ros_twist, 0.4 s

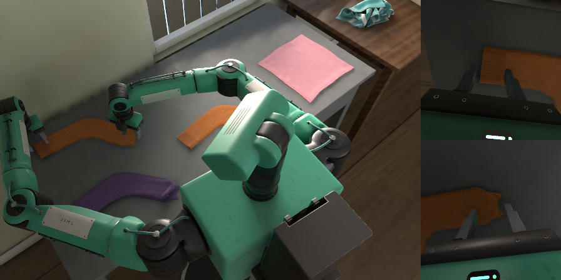R 607 155 797, 2 1 -100, -79 -61 -3, 50. L 747 468 796, 2 -2 -100, 8 -100 2, 50. Base. Camera -195 271 1842, 49 -28 -83, -52 -86 -2

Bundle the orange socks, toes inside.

right_twist: {linear: {x: 0.000, y: -0.001, z: -0.055}, angular: {x: 0.00, y: 0.00, z: 0.00}}
right_gripper: {position: 0.050}
left_twist: {linear: {x: -0.002, y: -0.001, z: -0.055}, angular: {x: 0.00, y: 0.00, z: -0.01}}
left_gripper: {position: 0.050}
cmd_vel: {linear: {x: 0.000, y: 0.000}, angular: {z: 0.000}}
